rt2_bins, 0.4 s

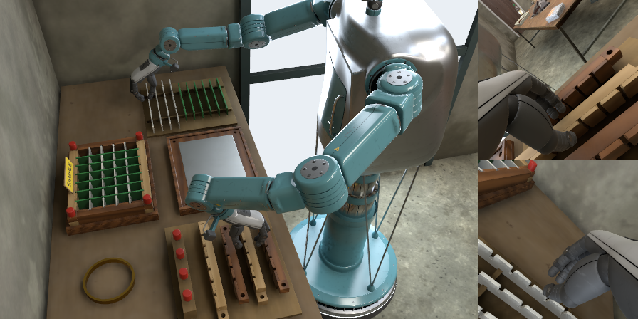R 696 -302 71, 0 0 -100, 99 13 0, 12, tips 15 33 124, 21 60 125, 4 60 125. L 411 346 62, -1 1 -100, 99 11 -1, 33, tips 15 -23 124, 21 -70 125, 4 -71 125. Base. Camera 507 1092 1065, -7 -72 -69, -100 10 0

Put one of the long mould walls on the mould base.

0 128 128 128 128 128 128 223 128 128 128 128 128 128 128 128 128 129 128 117 128 128 128 169 128 128 128 128 128 128 128 128 128 128 128 128
